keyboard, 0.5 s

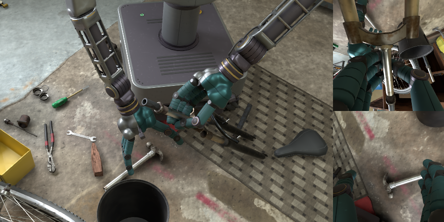R 33 1278 850, 42 87 -25, -88 32 -35, 202, tips 0 -120 232, 37 117 234, 0 118 234, -37 117 235. L 115 1001 801, -61 74 -30, 34 -10 -94, 0, tips 0 10 231, 37 -6 235, 0 -12 235, -37 -1 232. Camera 1402, 5 76 65, 100 -7 0

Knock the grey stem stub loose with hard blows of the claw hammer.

R> d77 r10 w24 i3 q1 l4 L> a1
